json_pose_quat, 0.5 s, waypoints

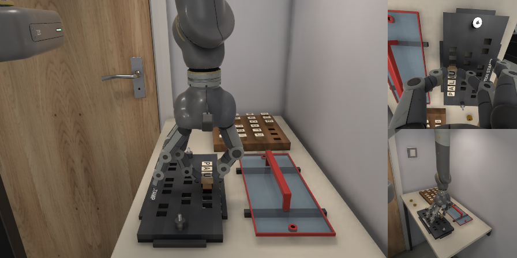R 442 -91 64, 0 0 -100, -98 20 0, 18, tips 0 -22 175, 30 95 176, 0 19 178, -30 95 176. Camera 347 -590 354, 13 92 -36, 99 -16 -4
{"arm": {"position": [0.442, -0.091, 0.064], "rotation": [0.001, 0.632, -0.775, 0.000], "gripper": 0.018, "thumb": [0.000, -0.022, 0.175], "index": [0.030, 0.095, 0.176], "middle": [0.000, 0.019, 0.178], "ring": [-0.030, 0.095, 0.176]}}

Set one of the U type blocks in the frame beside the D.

{"arm": {"position": [0.442, -0.093, 0.061], "gripper": 0.003, "thumb": [0.000, -0.008, 0.171], "middle": [0.000, -0.004, 0.168], "ring": [-0.030, 0.095, 0.175]}}
